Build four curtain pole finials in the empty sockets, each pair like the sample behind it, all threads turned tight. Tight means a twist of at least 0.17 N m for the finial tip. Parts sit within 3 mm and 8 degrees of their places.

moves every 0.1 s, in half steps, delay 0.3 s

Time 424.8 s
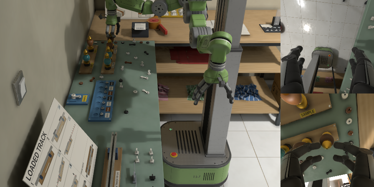C533 R456728761500600501526499597029t518478631i518523631m482522630r482477630e530672742 L577700542500600500400500493126t518574647i518426647m482426647r482574647e571664614

Rt500505500i500495500m500496500r500505500
Ri500495500
Rt500503500i500495500m500496500r500505500
Rt500502500i500495500m500496500r500505500
Rt500497500i500499500m500496501
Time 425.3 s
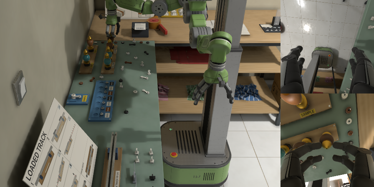C533 R456728761500600501526499597021t518482631i518519631m482519630r482481630e530672742 L577700542500600500400500493126t518574647i518426647m482426647r482574647e571664614

Rt500500499i500497498m500498499r500502499
R502500500t500502498i500495497m500497498r500503498
R502500498500508500500
R498500494500550500500t500504499i500494498m500496499r500504499
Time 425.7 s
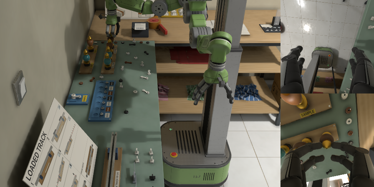C533 R456728761500600501526499597020t518481631i518517631m482515631r482485630e530672742 L577701542500600500400500493126t518574647i518426647m482426647r482574647e571664614

R494498488500594500500t500504499
R490500488500618500500t500504499
R486500488500624500500t500505498i500492497m500497499r500503499
R484500492500626500500t500506498i500491497m500497499r500503499
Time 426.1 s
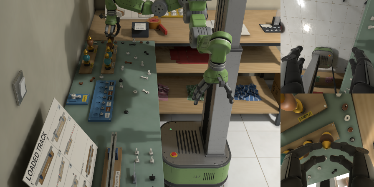C533 R455728760501600501557499582018t518482630i518516630m482512629r482489628e529673742 L577700542500600500400500493126t518574647i518426647m482426647r482574647e571664614

R484500496500626500500t500507497i500489496m500496498r500504498
R484500502500624502500
R484502506500624502500
R486502510498624500500t500506497i500491496m500500501r500500501
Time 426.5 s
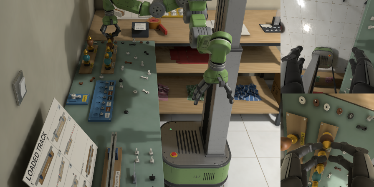C533 R452728758501600501600499506017t518483631i518516631m482509628r482492628e526674742 L577701542500600500400500493126t518574647i518426647m482426647r482574647e571664614

R488502512498624500500t500505498i500493498m500502502r500498502
R490502516500624500500t500504498i500494498m500503502r500497502
R494502518500626500500t500503499m500504502r500496502
R498502520500626502500t500502499i500495498
